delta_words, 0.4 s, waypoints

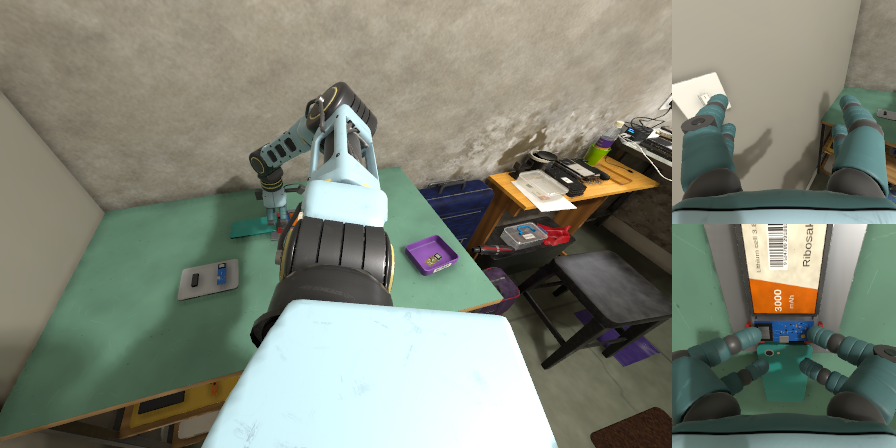R -180 582 604, -1 100 3, 15 3 -99, 40, tips 19 -28 112, 19 29 113, -19 24 111, -19 -24 110. L -358 176 -421, -79 7 61, 61 12 78, 112, tips 19 66 131, 19 -66 131, -19 -66 131, -19 66 131. Base. Head -85 45. Camera 615, 0 71 71, 100 0 0

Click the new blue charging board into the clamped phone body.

R left 1 down 3 away 1 tipaway 0 close 15t500502499i500495498m500500500r500500500 L right 0 tipaway 0 B500500500
